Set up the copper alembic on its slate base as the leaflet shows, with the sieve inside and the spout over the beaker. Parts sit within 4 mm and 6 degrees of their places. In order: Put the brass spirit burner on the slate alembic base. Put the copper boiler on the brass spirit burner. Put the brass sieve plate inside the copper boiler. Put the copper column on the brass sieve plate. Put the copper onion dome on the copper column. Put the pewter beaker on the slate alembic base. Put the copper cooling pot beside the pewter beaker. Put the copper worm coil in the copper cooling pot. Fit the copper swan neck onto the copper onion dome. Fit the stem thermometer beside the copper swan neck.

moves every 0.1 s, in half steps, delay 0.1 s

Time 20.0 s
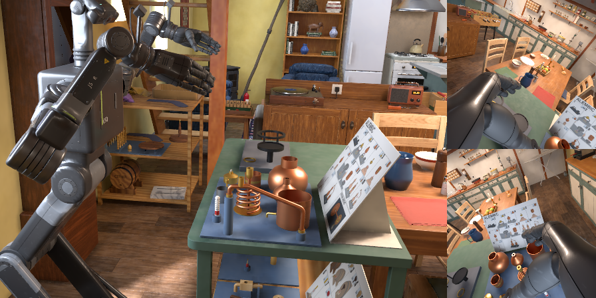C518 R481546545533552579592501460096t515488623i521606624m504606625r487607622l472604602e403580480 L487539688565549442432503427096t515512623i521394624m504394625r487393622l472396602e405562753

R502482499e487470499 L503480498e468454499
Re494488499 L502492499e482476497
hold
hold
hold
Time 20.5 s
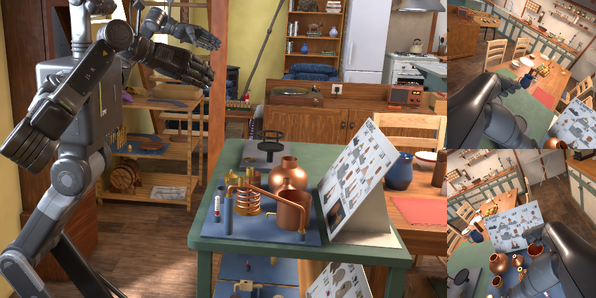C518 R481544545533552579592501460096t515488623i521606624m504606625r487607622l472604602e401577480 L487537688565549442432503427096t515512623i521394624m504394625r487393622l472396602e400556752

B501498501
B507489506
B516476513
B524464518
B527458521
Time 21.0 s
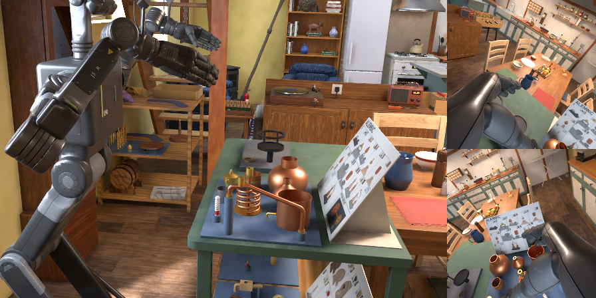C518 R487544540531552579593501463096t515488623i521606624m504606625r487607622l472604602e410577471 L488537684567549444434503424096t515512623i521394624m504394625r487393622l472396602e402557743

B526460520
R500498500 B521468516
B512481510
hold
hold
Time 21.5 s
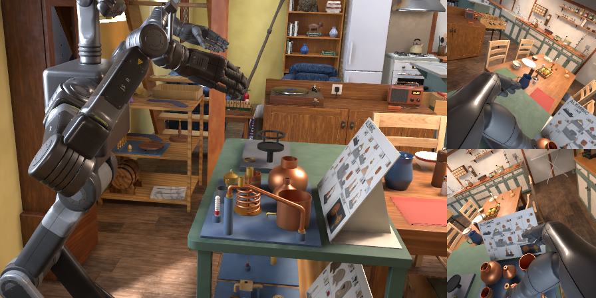C518 R500545526526551582595502468096t515488623i521606624m504606625r487607622l472604602e426577457 L494537670569550448438503421096t515512623i521394624m504394625r487393622l472396602e399556728

hold
hold
hold
hold
hold
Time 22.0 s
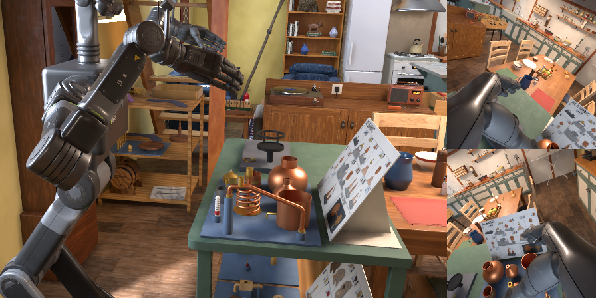C518 R498544528527552581595501468096t515488623i521606624m504606625r487607622l472604602e424577458 L493537672569549447438503422096t515512623i521394624m504394625r487393622l472396602e401556729

hold
hold
hold
hold
Lm500501500
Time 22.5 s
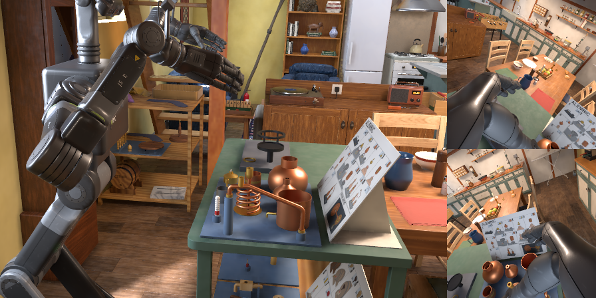C518 R498544528527552581595501468096t515488623i521606624m504606625r487607622l472604602e424577458 L492537672569549447438503421096t515512623i521394624m504394625r487393622l472396602e401556729

Li498500500m500515500r500508501l500501501
Li496500500m500547485r500538496l502520507
Li495500500m501555465r502563471l505552498
Lm502543453r502554450l507563471
Li498500500m502518464r502527451l505542452
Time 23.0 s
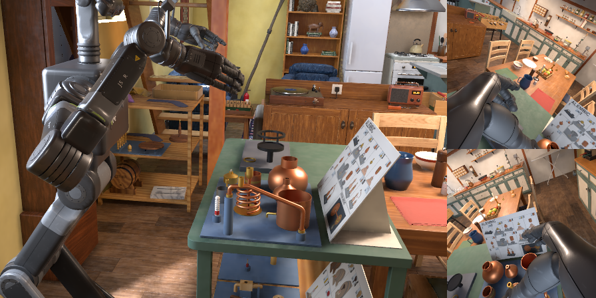C518 R498544528527552581595501468096t515488623i521606624m504606625r487607622l472604602e424577458 L492537672569549447438503421074t515512623i516395624m505451593r489455595l477447600e401556729

Lr501505472
Lm501501494l500500482
hold
L505492497504504500500t500495501i500505501r500500499l501500498
L507478493509510499500t500489501i500511501r500500499
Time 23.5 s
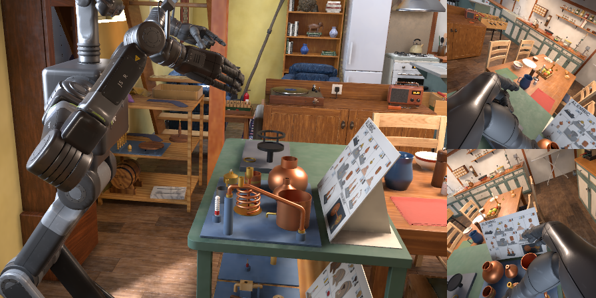C518 R498544528527552581595501468096t515488623i521606624m504606625r487607622l472604602e424577458 L492537672569550447438504422070t515511623i516396624m507456574r490460567l478462561e402557729

L514480481515518498500t500488501i500511501
L522500464521526496500t500487500i500512500
L527524457526528496500t500488500i500513500
L526538455527530495500t500487500i500513500
L524544459527530495500t500486500i500513500
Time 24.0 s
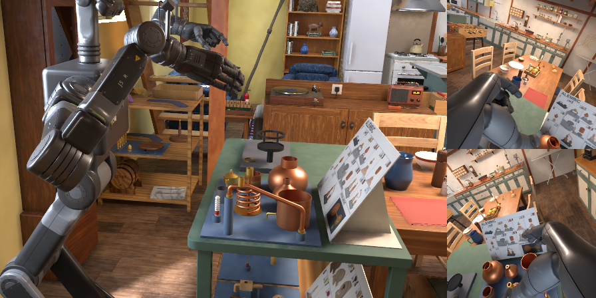C518 R498544528527552581595501468096t515488623i521606624m504606625r487607622l472604602e424577458 L497539664559558444423519439040t515491624i516417625m507456574r490460566l479461560e410559730

L520548464526530496500t500488500i500512500
L519550467526528496500t500490500i500512500
L519552467525528494500t500492500i500504500
L521552466525530494500t500497500i500504500
L520554468526530496500t500497500i499502500
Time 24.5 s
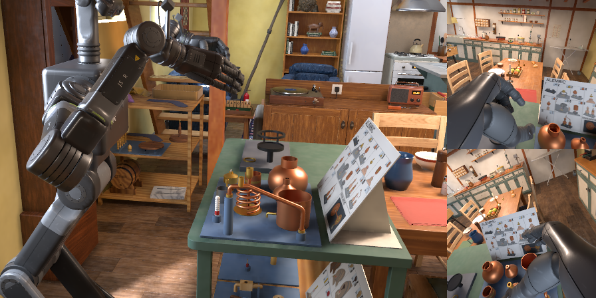C518 R498544528527552581595501468096t515488623i521606624m504606625r487607622l472604602e424577458 L501552655547568444412533466019t515477624i516430625m507456574r490460566l479461560e410558729

L518554469527530495500i500503499
L518554469526530496500t501484496i502516496m500500498r500500498l500499498
L518554472526528496500t500498500i500502500m499500500r500500499l500500499
L518554472526528496500t501486496i501512497m500500498r500500498l500500498
L516556473527530495500t499507502i498492502m500500501r500500501l500500501
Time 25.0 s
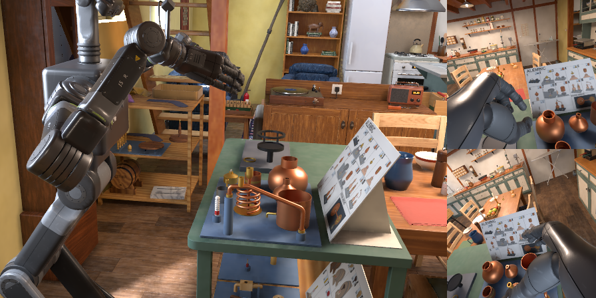C518 R498544528527552581595501468096t515488623i521606624m504606625r487607622l472604602e424577458 L505567648537579451409541498006t516468623i516439624m506456573r490460565l479461559e417562730

L515556471527530495500
L514556474526528496500i499491502
L514558474526528496500
L514558474526530496500t500501500
L513560475526530496500
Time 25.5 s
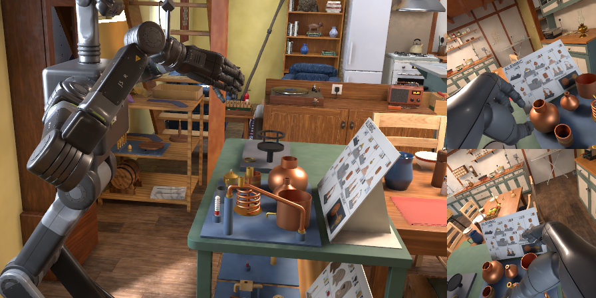C518 R498544528527552581595501468096t515488623i521606624m504606625r487607622l472604602e424577458 L508582641529588461415542531014t515474625i515433625m506456574r490460566l478461560e427570728

L511560476526530496500
L510560479527528495500
L510560479527530495500
L510560479527530495500
L509560480526530496500
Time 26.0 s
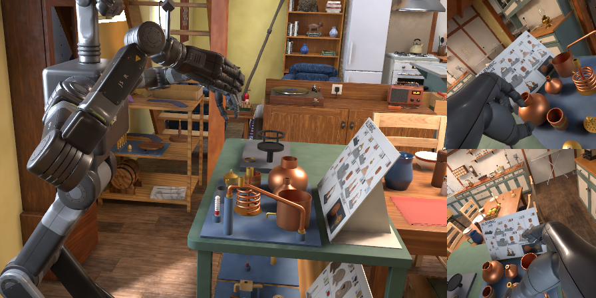C518 R498544528527552581595501468096t515488623i521606624m504606625r487607622l472604602e424577458 L511597636524594476429534561014t515474624i515433625m506456574r490460566l478461560e437579724

L508560483526528496500
L506562484526528496500
L506560484527528495500e531520482
L505562485527530495500
L504562488525530494500
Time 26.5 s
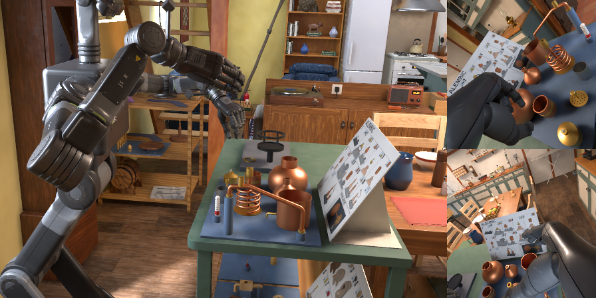C518 R498544528527552581595501468096t515488623i521606624m504606625r487607622l472604602e424577458 L512613632524597492448520583014t515474624i515433625m506456574r490460566l478461560e445585720

L502562492523528495500
L501558494524526497500
L501550494521522496500
L501534497515516498500
L500520500508510497500
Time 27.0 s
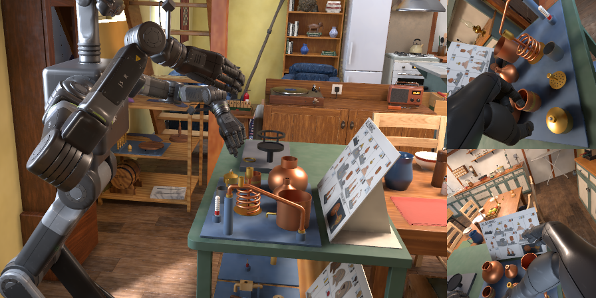C518 R499544528527552581595501468096t515488623i521606624m504606625r487607622l472604602e424577458 L513627631527596504468505595014t515474624i515433625m506456574r490460566l478461560e450590716

hold
hold
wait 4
L498496501
hold
hold
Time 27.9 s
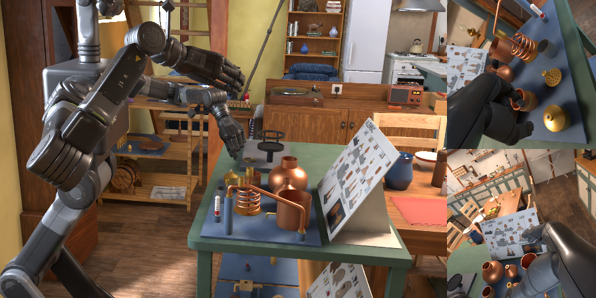C518 R498544528527552581595501468096t515488623i521606624m504606625r487607622l472604602e424577458 L513628631528596505470504595014t515474624i515433625m506456574r490460566l478461560e450590716

hold
L498510501
L497524502503500501500
L495538503
L495546503
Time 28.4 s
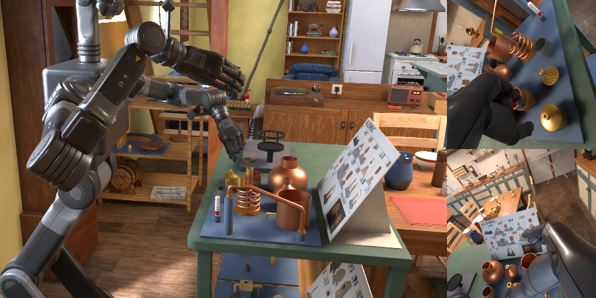C518 R498544528527552581595501468096t515488623i521606624m504606625r487607622l472604602e424577458 L512632632527596506470503595014t515474624i515433625m506456574r490460566l478461560e450592715

L495550503
L495548503
L497536502
L498522501
L500510500
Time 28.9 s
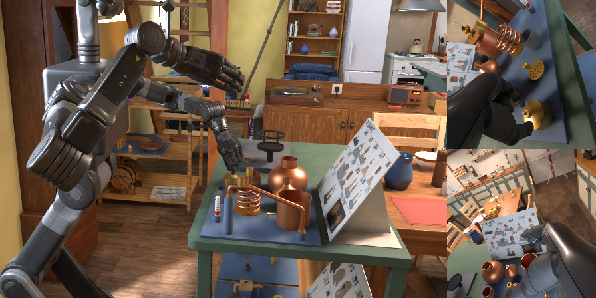C518 R498544528527552581595501468096t515488623i521606624m504606625r487607622l472604602e424577458 L512642632527596506470503595014t515474624i515433625m506456574r490460566l478461560e448595715

hold
hold
hold
Lt500495500i500504500
hold
Lt500495500i500504500
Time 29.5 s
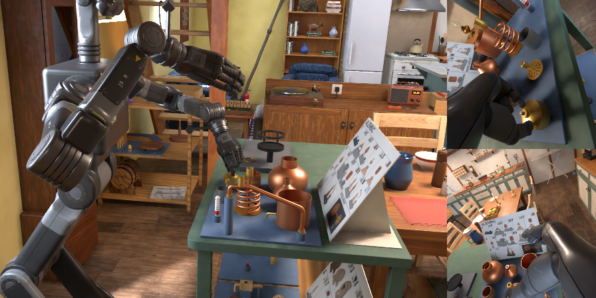C518 R498544528527552581595501468096t515488623i521606624m504606625r487607622l472604602e424577458 L512643632527596506470503595010t515471625i515435625m506456574r490460566l478461560e447595715

Lt500495500i500504500
Lt500495500i500504500
Lt501494500i500499500
Lt501493500
Lt501492499
Lt501491499
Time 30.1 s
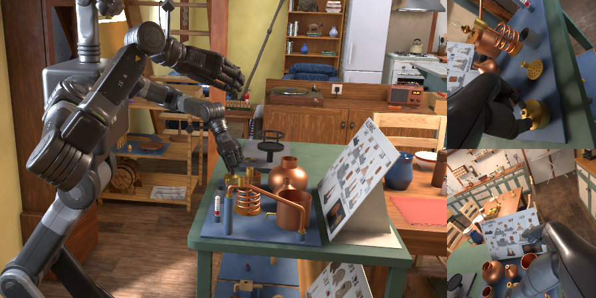C518 R498544528527552581595501468096t515488623i521606624m504606625r487607622l472604602e424577458 L511643632527596506469503595005t514466625i515435625m506456574r490460566l478461560e447595715

Lt501491499
Lt501491499
Lt501493498i500504499
Lt502490496i501508498m500500498r500500498l500500498
Lm500500497r500500497
L502500499m500500497l501500497
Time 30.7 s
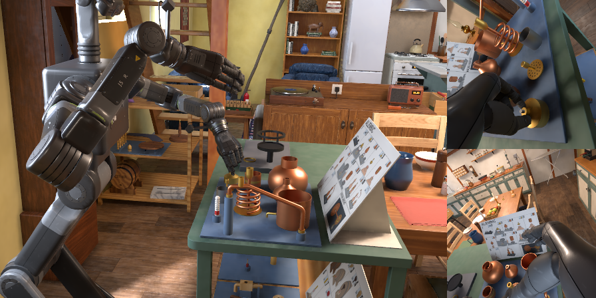C518 R498544528527552581595501468096t515488623i521606624m504606625r487607622l472604602e424577458 L511642632527596506469503595001t514462625i515436625m507456573r490460565l478461559e447595715

L500498500m500500497r500500497
L500496500m500500497l501499498
L500492500i501507498m500500497r500499498l500499498
L500486500t501492498m500500497r500499498l500500498
L500482500t500495499i501505499m500500497r500499498l500500498
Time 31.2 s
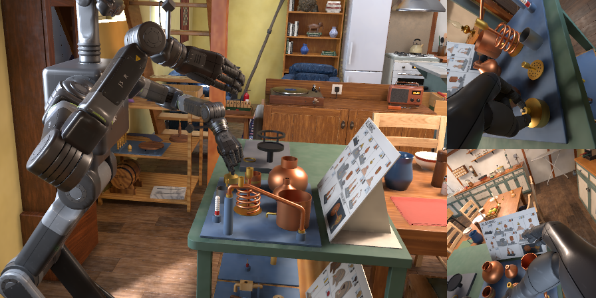C518 R498544528527552581595501468096t515488623i521606624m504606625r487607622l472604602e424577458 L512642632527596506470503595000t515461624i515436625m507456569r490460561l479460555e448595715

L502478503500498500500
L504470510500496500500r500499499
L507462519500492500500t500494498i500506499
L513454532500490500500t500493497i500507498r500499499l500499499
L520444547500486500500t501491497i501508498m500499498r500499498
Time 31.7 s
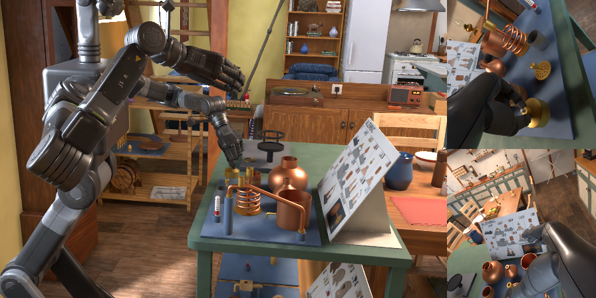C518 R498544528527552581595501468096t515488623i521606624m504606625r487607622l472604602e424577458 L513635634527596507466503594000t515461625i515436626m507456566r490458559l479460554e447591717

L530436562500482500500i502510497l500499498
L535438575500480500500t501489497i502510497m500499498r499499498
L540444586500480500500t501489496i501511496
L542452592500482500500m500500499
L542460596500480500500i501510497r500500499
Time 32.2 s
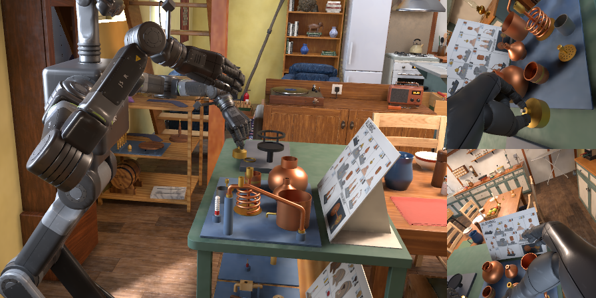C518 R498544528527552581595501468096t515488623i521606624m504606625r487607622l472604602e424577458 L521620652526596511452503588000t514461624i515437625m507455564r490457557l478459552e442583722

L542466596500480500500
L546470599500480500500
L547474600500480500500
L546480599503480501500
L544484600503480501500
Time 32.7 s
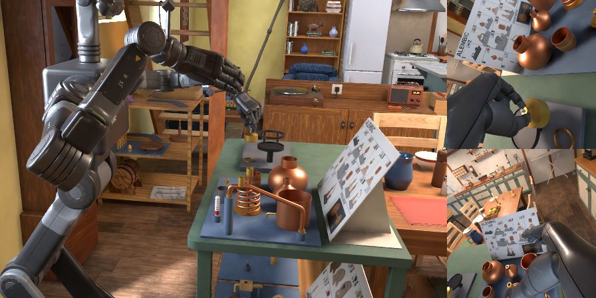C518 R498544528527552581595501468096t515488623i521606624m504606625r487607622l472604602e424577458 L532613677523596515438503578000t514461624i515437625m507455563r490457556l478459551e440579723

L547486600502480499500e511490498
L545490601500480500500
L546494599502480499500
L546500599502480499500
L546506599502480499500
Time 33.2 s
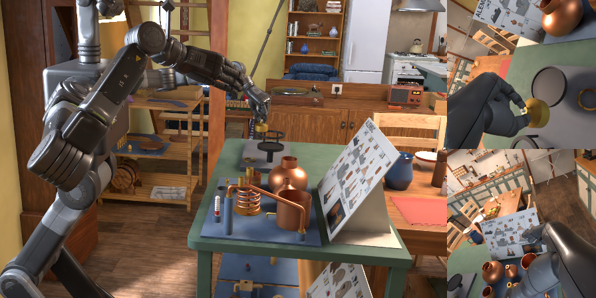C518 R498544528527552581595501468096t515488623i521606624m504606625r487607622l472604602e424577458 L544611703520596519425502566000t514461624i515437625m507455563r490457556l478459551e444579722

L544516595502480499500
L541530590502480499500
L536544579502482499500
L529560564502484499500
L522568545502488499500
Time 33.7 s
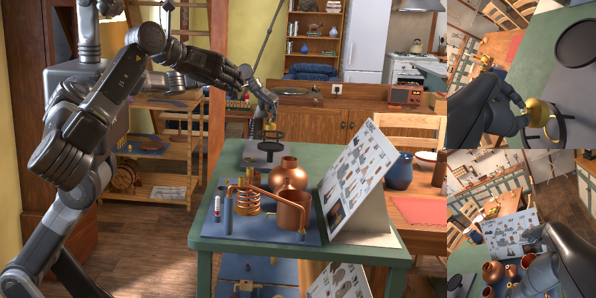C518 R499544528527552581595501468096t515488623i521606624m504606625r487607622l472604602e424577458 L554619726516596522415502553000t514461624i515437625m507455563r490457556l478459551e453582716

L514568529502490499500
L508560516
L503546505
L500530500
hold
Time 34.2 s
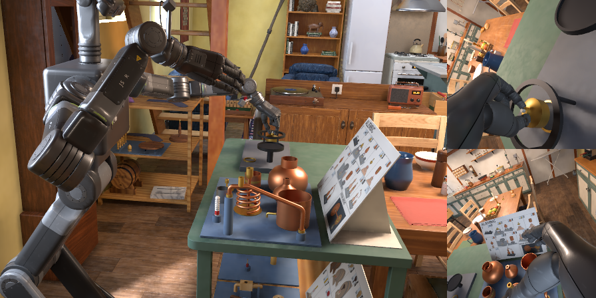C518 R499544528527552581595501468096t515488623i521606624m504606625r487607622l472604602e424577458 L557634731515596523412502548000t514461624i515437625m507455563r490457556l478459551e456587713

hold
L499496498500498500500
hold
hold
hold
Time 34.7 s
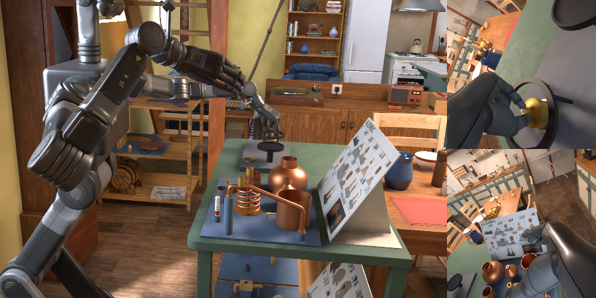C518 R499544528527552581595501468096t515488623i521606624m504606625r487607622l472604602e424577458 L557635732515596523412502547000t514461624i515437625m507455563r490457556l478459551e456587713

hold
L498496497
hold
L498496497
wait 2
Lt500490497i502511497m500500499l500499499
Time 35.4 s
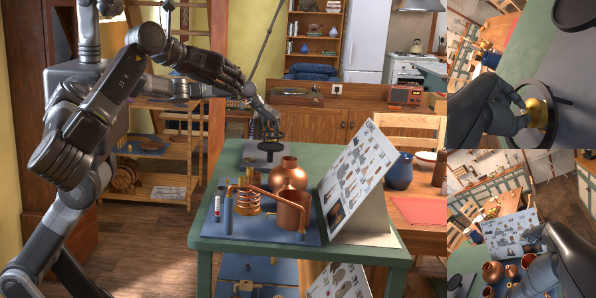C518 R499544528527552581595501468096t515488623i521606624m504606625r487607622l472604602e424577458 L557635731515596523412502547000t514461624i515437625m507455563r490457556l478459551e456587713

L497498499
L494500502497500499500
L490502504494500499500
L489502505
L492504503497500499500
